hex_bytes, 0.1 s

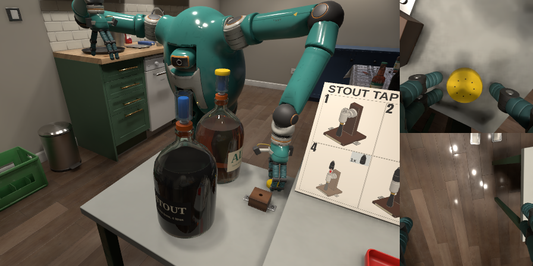R -394 150 1002, 0 100 0, 80 0 -60, 126, tips 0 -75 146, 12 74 147, -12 74 147. L 253 505 638, -1 100 -3, 6 3 100, 56, tips 0 36 146, 12 -36 147, -12 -36 147. Base. Camera 527, 0 45 89, 100 0 0

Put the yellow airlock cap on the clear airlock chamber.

8008008008008008000008008008008008008008008008008077FC81180080080093A800800800800817800800817800800800800
